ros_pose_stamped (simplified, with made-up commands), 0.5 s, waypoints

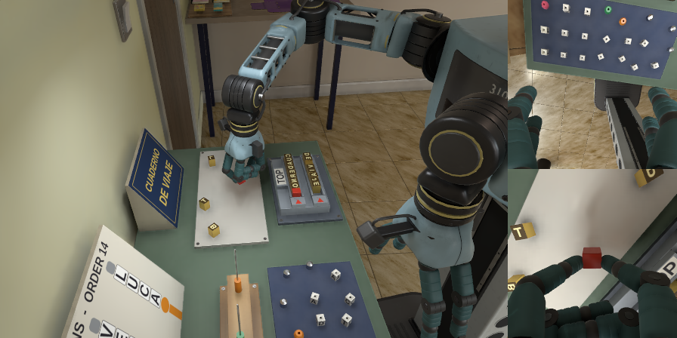R 496 -194 941, 1 0 -100, -89 -46 -1, 15, tips 18 -16 131, 19 15 132, -19 -19 81, -19 12 105. L 360 241 1091, 0 0 -100, 0 -100 0, 112, tips 19 66 131, 19 -66 131, -19 -66 131, -19 66 131. Base. Camera 607 480 1504, -15 -77 -62, -98 21 -3
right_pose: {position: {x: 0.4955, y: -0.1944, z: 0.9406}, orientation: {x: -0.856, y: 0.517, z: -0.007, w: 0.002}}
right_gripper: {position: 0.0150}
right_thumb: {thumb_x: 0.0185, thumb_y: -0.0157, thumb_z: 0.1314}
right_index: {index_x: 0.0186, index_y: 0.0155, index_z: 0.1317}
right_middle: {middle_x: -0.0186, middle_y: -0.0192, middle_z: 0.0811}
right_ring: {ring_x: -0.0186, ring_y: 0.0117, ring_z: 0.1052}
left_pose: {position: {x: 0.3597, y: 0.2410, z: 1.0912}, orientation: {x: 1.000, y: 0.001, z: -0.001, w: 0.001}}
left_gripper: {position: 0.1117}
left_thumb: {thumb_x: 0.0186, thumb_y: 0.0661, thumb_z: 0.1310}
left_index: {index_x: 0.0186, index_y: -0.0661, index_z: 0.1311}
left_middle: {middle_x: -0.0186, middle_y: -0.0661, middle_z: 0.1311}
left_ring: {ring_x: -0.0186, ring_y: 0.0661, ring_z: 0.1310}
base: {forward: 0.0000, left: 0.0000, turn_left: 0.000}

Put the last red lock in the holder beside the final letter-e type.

right_pose: {position: {x: 0.3712, y: -0.1365, z: 0.9477}, orientation: {x: -0.706, y: 0.708, z: -0.003, w: 0.000}}
right_gripper: {position: 0.0002}
right_thumb: {thumb_x: 0.0185, thumb_y: -0.0114, thumb_z: 0.1301}
right_index: {index_x: 0.0186, index_y: 0.0072, index_z: 0.1288}
right_middle: {middle_x: -0.0186, middle_y: -0.0216, middle_z: 0.0847}
right_ring: {ring_x: -0.0186, ring_y: 0.0197, ring_z: 0.0953}
left_pose: {position: {x: 0.3602, y: 0.2411, z: 1.0911}, orientation: {x: 1.000, y: 0.001, z: -0.001, w: 0.000}}
